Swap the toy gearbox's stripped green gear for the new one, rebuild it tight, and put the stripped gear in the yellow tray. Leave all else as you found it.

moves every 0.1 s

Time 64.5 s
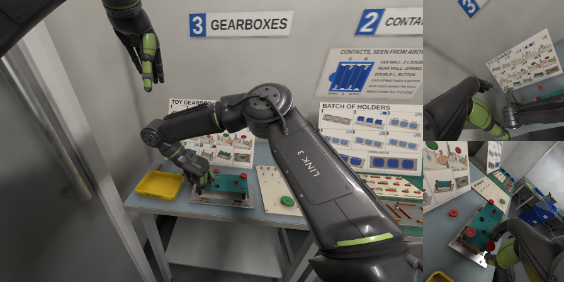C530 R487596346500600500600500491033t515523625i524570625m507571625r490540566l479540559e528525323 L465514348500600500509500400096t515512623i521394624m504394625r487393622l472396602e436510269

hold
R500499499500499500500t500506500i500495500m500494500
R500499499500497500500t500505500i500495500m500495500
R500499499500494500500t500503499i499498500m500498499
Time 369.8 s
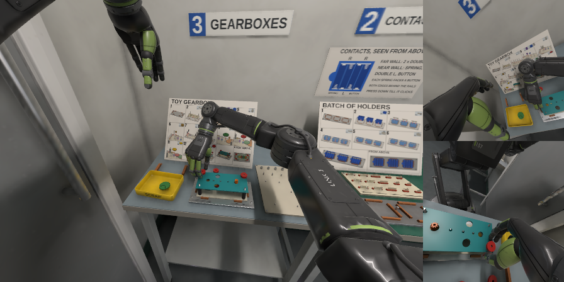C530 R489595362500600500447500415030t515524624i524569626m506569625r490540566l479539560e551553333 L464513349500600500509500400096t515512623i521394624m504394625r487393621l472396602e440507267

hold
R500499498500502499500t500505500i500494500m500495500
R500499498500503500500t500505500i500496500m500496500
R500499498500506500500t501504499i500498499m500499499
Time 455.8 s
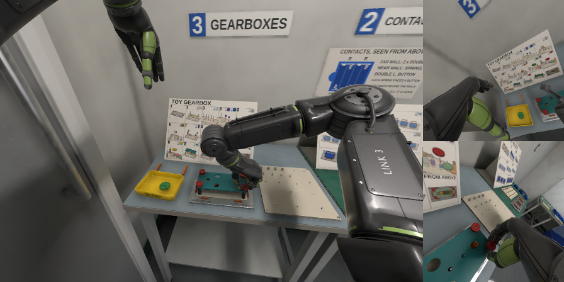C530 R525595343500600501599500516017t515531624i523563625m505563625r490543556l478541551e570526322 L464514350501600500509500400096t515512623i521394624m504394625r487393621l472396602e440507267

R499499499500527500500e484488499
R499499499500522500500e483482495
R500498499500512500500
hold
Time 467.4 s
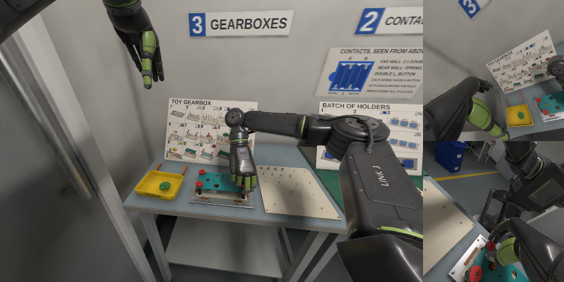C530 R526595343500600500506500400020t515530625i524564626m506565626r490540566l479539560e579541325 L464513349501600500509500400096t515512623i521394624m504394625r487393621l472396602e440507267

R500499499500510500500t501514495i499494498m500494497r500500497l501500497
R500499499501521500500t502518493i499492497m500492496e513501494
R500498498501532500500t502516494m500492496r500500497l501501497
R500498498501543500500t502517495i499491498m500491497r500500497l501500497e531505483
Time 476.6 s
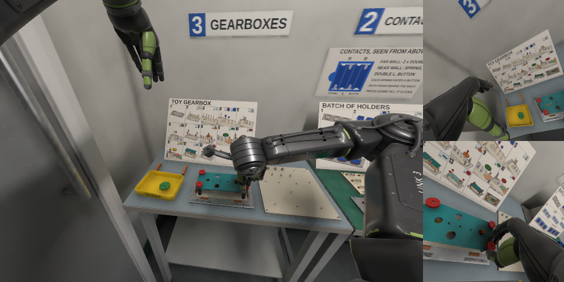C530 R526595343500600500541500591017t514531624i523562625m506563625r490543556l478542551e591538317 L464513350501600500509500400096t515512623i521394624m504394625r487393621l472396602e440507267

R499499500501555499500e450473519
R499499499501555499500e455472511
R499499499501550499500e464480507
R499499499501538500500e476487503
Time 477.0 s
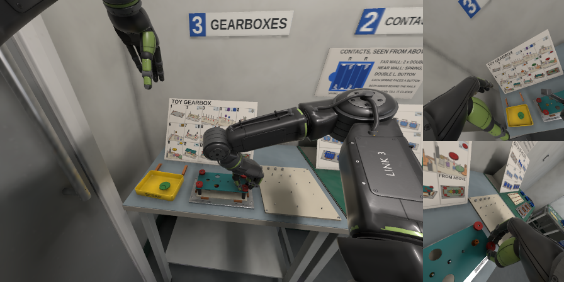C530 R525595343501600501594499534017t513531624i523562625m506564625r490543556l478542551e572527322 L464514350501600500509500400096t515512623i521394624m504394625r487393621l472396602e440507267

R500499499500528500500e484489500
R500498499500524500500
R499499498500523500500e482483496
R499499499500515500500e484478493
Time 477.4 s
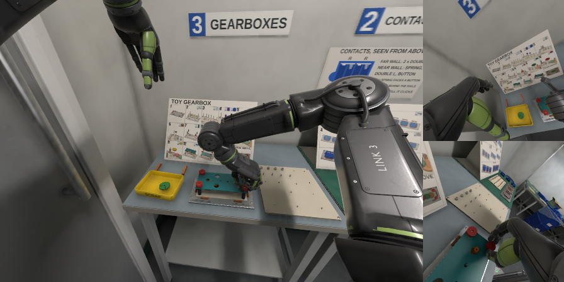C530 R525595343501600500600500493017t514531624i523562625m506564625r490543556l478542551e565522322 L464513349500600500509500400096t515512623i521394624m504394625r487393621l472396602e440507267

R499498499
R500499499500501500500
R500499499
R500499499500499500500t503513496i499494498m500493497
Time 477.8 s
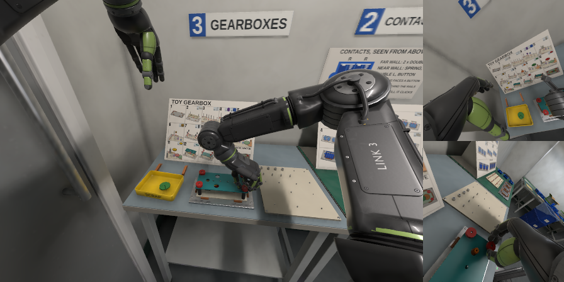C530 R525596343500600500600500491017t514531624i523562625m506564625r490543556l478542551e564519321 L464514350501600500509500400096t515512623i521394624m504394625r487393621l472396602e440507267

R499498499500494500500t501505499i500498499m500497499
R499498498500486500500t500499500i500501500m500501500
R500498498499471500500t500497500i500503500m500503500
R500498499499456500500t499495500i500504500m500505500e519496491
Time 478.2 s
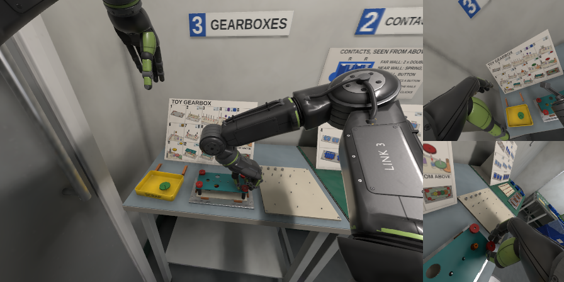C530 R525595343500600500597500523022t514528624i524565625m506566626r490543556l478542551e566519320 L464514350501600500509500400096t515512623i521394624m504394625r487393621l472396602e440507267

R500498499499448501500t500494500i500506500m500506500r500499502l500499501
R500498497499447501500i500504500m500503500r500498506l501498505e541512490
R499498497499447501500t501498500r500499504l500498504e551529492
R499499499499447500500t501500500m500499500r500497504l501498506e557545490
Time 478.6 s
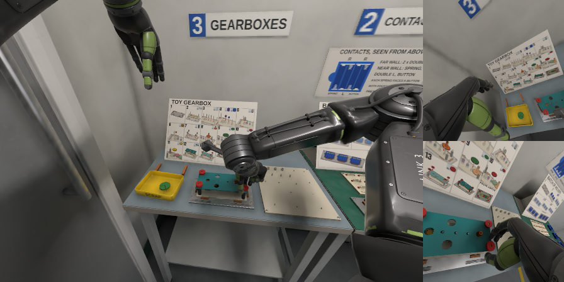C530 R525595343500600500550500586031t515524624i524569625m506570626r490541561l478540555e583524316 L464514350501600500509500400096t515512623i521394624m504394625r487393621l472396602e440507267

R500500499499446500500r500498504e558554482
R501499499499447500500l501500504
R501498498499449501500l500500502
R499498498499452501500r500501502
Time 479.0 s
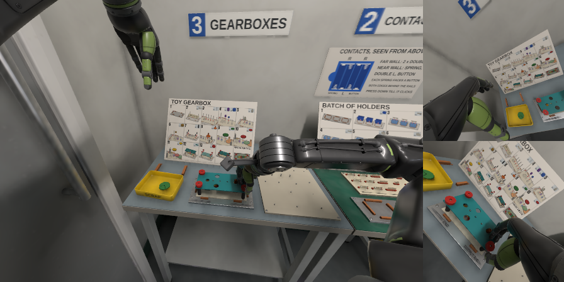C530 R526594343501600500484500599031t515524624i524569625m506570626r490539564l479539559e605544305 L464514350501600500509500400096t515512623i521394624m504394625r487393621l472396602e439507267

R499499499499453501500
R500500500498454501500
R500500500498455501500
R500499499498455501500
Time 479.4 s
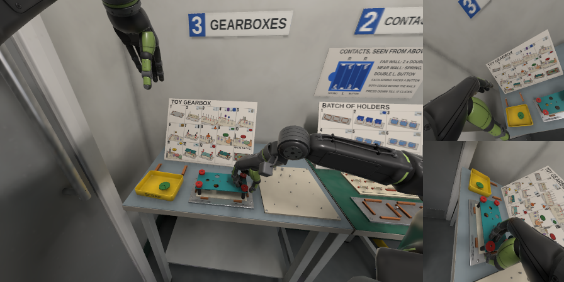C530 R526594343501600500425501566031t515524624i524569625m506569626r490540566l479539559e613554297 L464513350501600500509500400096t515512623i521394624m504394625r487393621l472396602e439507267

R500499499499455501500
R500499500499454501500
R500500500499453501500
R499499499499463501500
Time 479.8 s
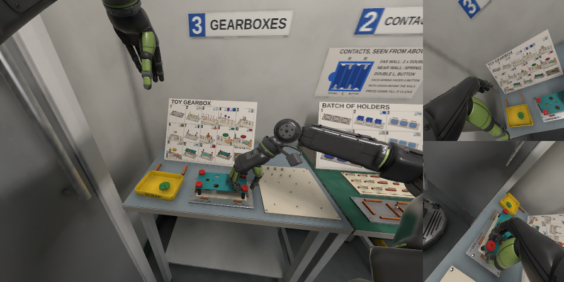C530 R527594343501600500400501497031t515524624i524569625m506569626r490540566l479539559e610552301 L464514350501600500509500400096t515512623i521394624m504394625r487393621l472396602e439507267

R499498499500482501500
hold
hold
R500499499500500500500
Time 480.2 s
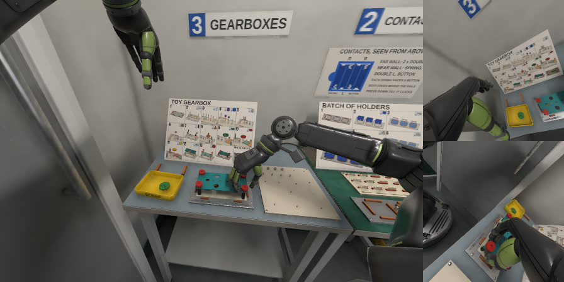C530 R526594343500600501401500488031t515524624i524569625m506569626r490540566l479539559e608551303 L464513350501600500509500400096t515512623i521394624m504394625r487393621l472396602e439507267

hold
hold
Rt500505500i500495500m500495500
R500500498500501500500
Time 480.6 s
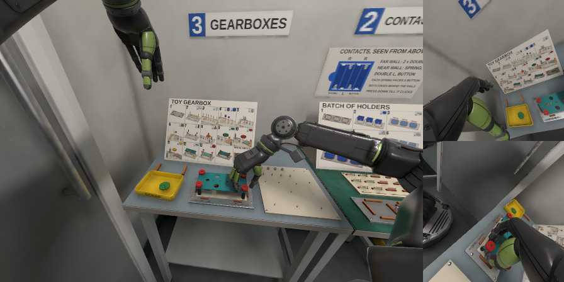C530 R526594343500600500401500488026t515526624i524567625m506567626r490540566l479539559e608551303 L464514350501600500509500400096t515512623i521394624m504394625r487393621l472396602e439507267

R500499498500502500500t500505500i500495500m500494500
R500499498500503500500t500504500i500496500m500496500
R499499499500505500500t500503499i500498499m500498499
R499499499500510499500t501509497i499496498m500495497r500500498l500501498
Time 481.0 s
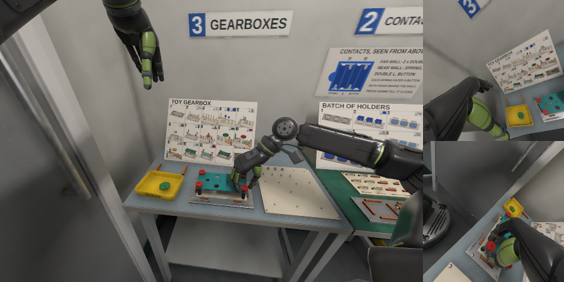C530 R526594343500600500400500493020t515529625i524563625m506564626r490540566l479539559e609551303 L464514350501600500509500400096t515512623i521394624m504394625r487393621l472396602e439507267

R500498499501522499500t502515495i499494498m500493496r500500497l501500497
R500498498501532499500t502516495i499494498m500493497l501501497
R499498498502539500500i499493498r500500497l501501497
R499498499502543500500t502516495i499491498m500491497r500500497
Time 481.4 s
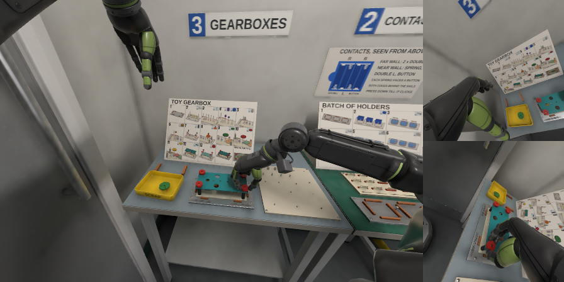C530 R527594343500600500410500543017t515531623i524563625m506563625r490540562l479540556e613555297 L464513350501600500509500400096t515512623i521394624m504394625r487393621l472396602e439507267

R499498499501545499500t502519494i498490497m499490496l500500498
R498498499501546499500t503521493i498490497m499489496r500500497l500500498
R498498499502546500500l500500498
R499498500502545500500r500501497l500501498
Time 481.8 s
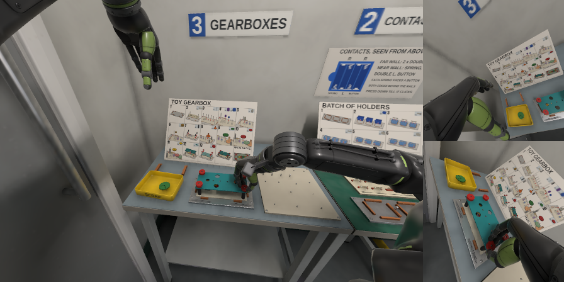C530 R526594343500600500456500590016t514532624i524563625m505563625r490540559l479540553e612553299 L464513350501600500509500400096t515512623i521394624m504394625r487393621l472396602e439507267

R499498500501545499500l500501498e476475527
R499498500501545499500
R499498500502545499500r499501499l500501499
R499499499502544499500e459474529
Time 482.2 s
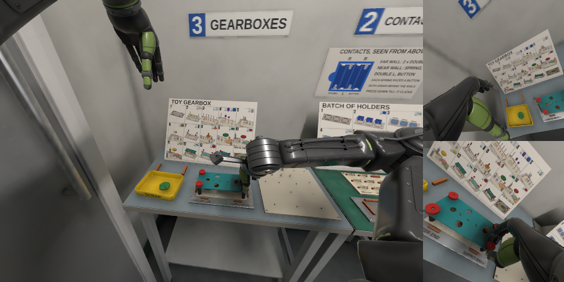C530 R526595343500600500513500599016t515531624i524562625m505563625r490541557l478541551e599543312 L464514350501600500509500400096t515512623i521394624m504394625r487393621l472396602e439507267

R499499499501538499500
R499498500500533499500r500502499
R499499499500530499500e471484513
R500499499500529499500e473482509
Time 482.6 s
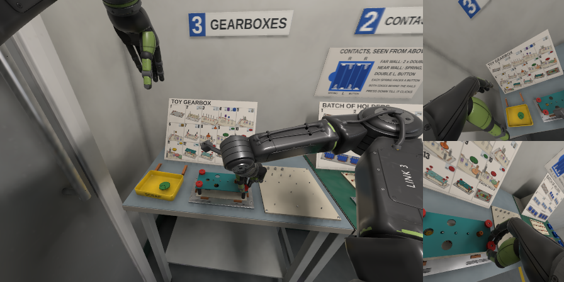C530 R525595342500600501564500577016t514532624i524562625m505563625r490543556l478542551e585535320 L464513350501600500509500400096t515512623i521394624m504394625r487393621l472396602e440507267

R500498499500529499500e475481506
R500499499500529499500t505517494i499492497m500490496e476484505
R500498499501529499500t505514496i499494498m500492497
R500498499501529499500e480488503
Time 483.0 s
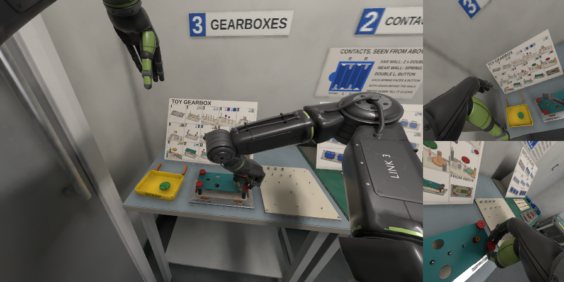C530 R525595342500600500591500542017t513531624i524562625m506564626r490543556l478542551e575529322 L464513350501600500509500400096t515512623i521394624m504394625r487393621l472396602e440507267

R500499499501528500500t506517495i498493498m500491496
R499498500501528500500t506519493i498492497m500490495e486493502
R500499499500527500500t507522492i498491497m500488494e485490500
R500498499500525500500e483482496
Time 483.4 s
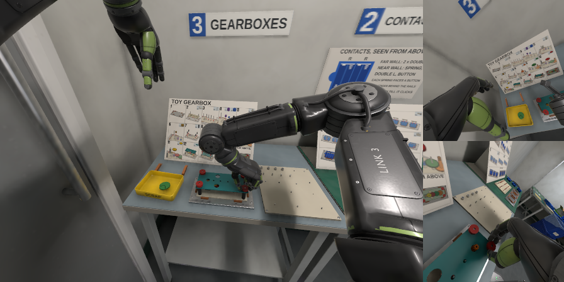C530 R525596343500600500600500507016t512531623i523562625m506564625r490543556l478542551e568524323 L464513350500600500509500400096t515512623i521394624m504394625r487393621l472396602e440507267

R500498499500518500500e484481494
Rt509521493
R500498499501502500500
hold
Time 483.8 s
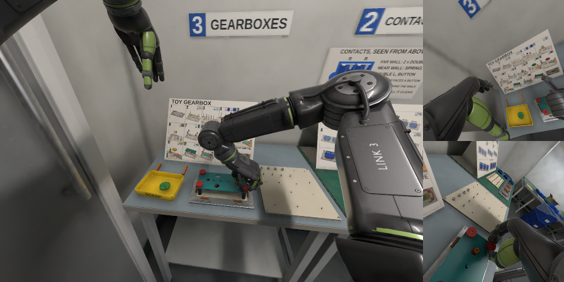C530 R525595343500600501600500491016t511531623i523561625m507564625r490543556l478542551e564519321 L464514350501600500509500400096t515512623i521394624m504394625r487393621l472396602e440507267

Rt511522492
Rt509519494i499492498m499489496
Rt504508498i499497499m499495498
Rt499499500i500501500m500501500
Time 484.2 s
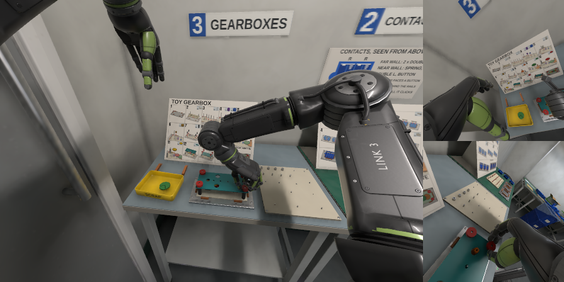C530 R525595343500600501600500491017t511531624i524562625m506565626r490543556l478542551e564519321 L464513350501600500509500400096t515512623i521394624m504394625r487393621l472396602e440507267

Rt500497500i500503500m500503500
Rt501496500i500505500m501504500
Rt503485500i500515500m500513499r500498504l501498502
Rt503480500i500519500m500517499r500499503l500499503
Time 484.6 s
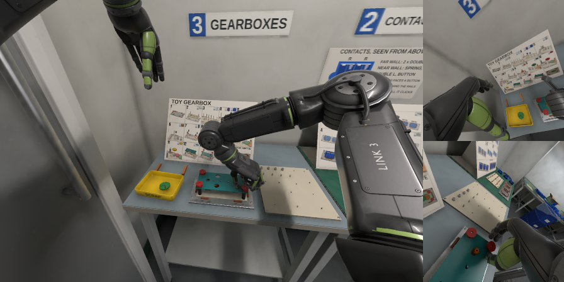C530 R525595343500600501600500491038t513521624i524573625m507574625r490542558l479541552e564519321 L464513350501600500509500400096t515512623i521394624m504394625r487393621l472396602e440507267

Rt502484500m499514500r500498507l501498506
Rt502492500r500500504l500499504
Rr500500504
Rr500500502l500500502
Rr500500502
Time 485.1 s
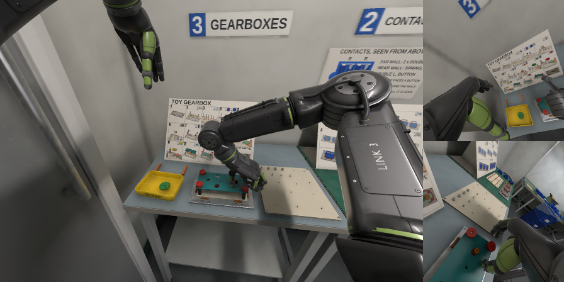C530 R525595343500600501600500491060t515509624i524583625m506584625r490541564l478539558e564519321 L464514350501600500509500400096t515512623i521394624m504394625r487393621l472396602e440507267

hold
Rr500499501l500500501
R499498499r500499501
R499491499500498500500r500499501
R500482498500494500500l501500501
R503475496499482500500
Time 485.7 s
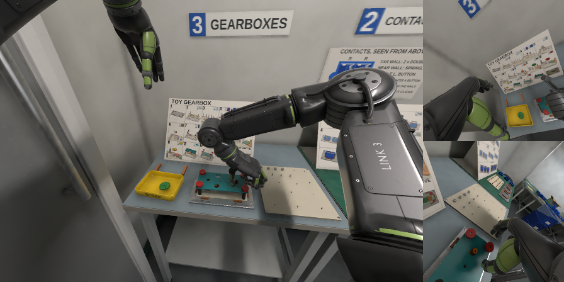C530 R525592343500600501600500495060t515509624i524583625m506584625r490540566l478539559e565518320 L464514350501600500509500400096t515512623i521394624m504394625r487393621l472396602e440507267

R507472494499469500500e523488484
R511475493499461500500e533490480
R514480491499457500500
R516482489499455500500
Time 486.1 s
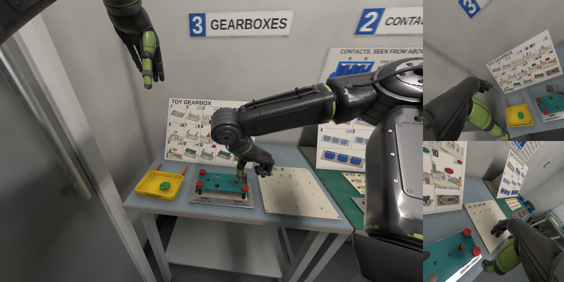C530 R530581340500600500588500548060t515509624i524583625m506584625r490540566l479539560e579515312 L464513349501600500509500400096t515512623i521394624m504394625r487393621l472396602e440507267

R518482488499455501500
R519482487498454501500e563544475
R520482486499454500500e559562476
R520483486499456500500e550569475
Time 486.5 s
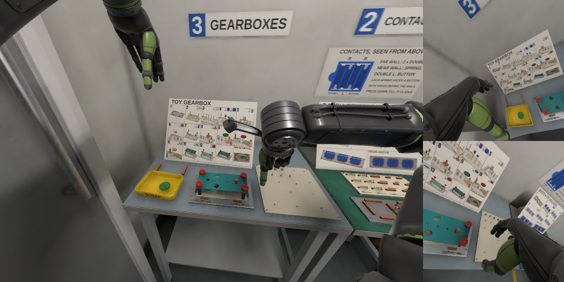C530 R538574336499600500544500590060t515509624i524583625m506584625r490540566l479539560e605533301 L464513350501600500509500400096t515512623i521394624m504394625r487393621l472396602e440507267

R520484487499458500500e537567474
R516486489499465499500
R512490492499474499500
R506494495500485500500
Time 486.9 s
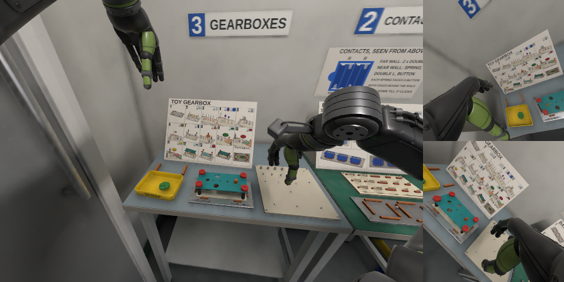C530 R546567331500600500485500599060t515509624i524583625m506584625r490540566l479539560e616554292 L464513350501600500509500400096t515512623i521394624m504394625r487393621l472396602e439507267

R501497498500495500500
hold
R499499499
hold
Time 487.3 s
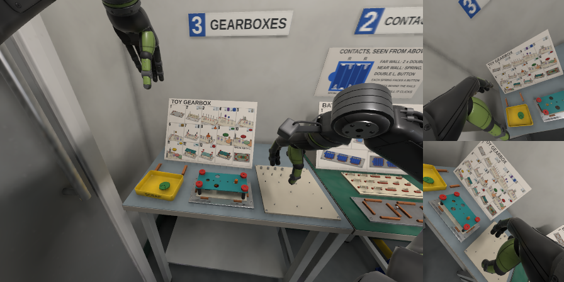C530 R547567331500600501481499598060t515509624i524583625m506584625r490540566l479539560e617556291 L464513350501600500509500400096t515512623i521394624m504394625r487393621l472396602e439507267

hold
hold
hold
hold
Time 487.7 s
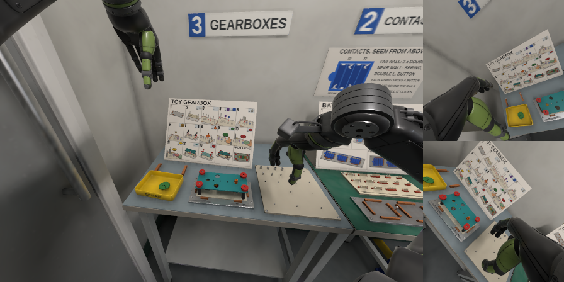C530 R547567331500600500481500598060t515509624i524583625m506584625r490540566l479539560e617556291 L464513350501600500509500400096t515512623i521394624m504394625r487393621l472396602e439507267

hold
hold
hold
hold
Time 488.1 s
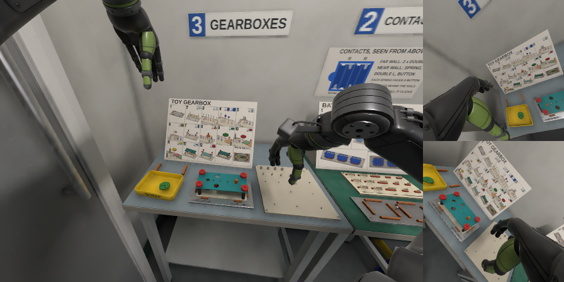C530 R547567331500600500481500598060t515509624i524583625m506584625r490540566l479539560e617556291 L464513350501600500509500400096t515512623i521394624m504394625r487393621l472396602e439507267

done
